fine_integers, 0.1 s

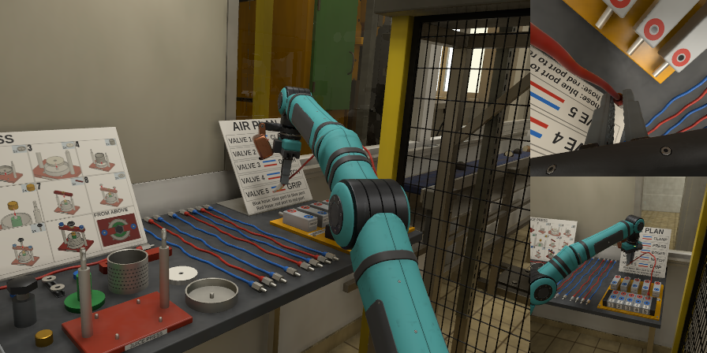R 822 -615 113, 5 7 -100, -72 69 1, 12. Base. Camera 99 385 402, 61 -76 -22, -78 -63 4
82201,-61529,11297,-11974,28224,638,1162,0,0,0

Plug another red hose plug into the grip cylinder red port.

80750,-63977,13388,-12260,29997,-603,0,0,0,0
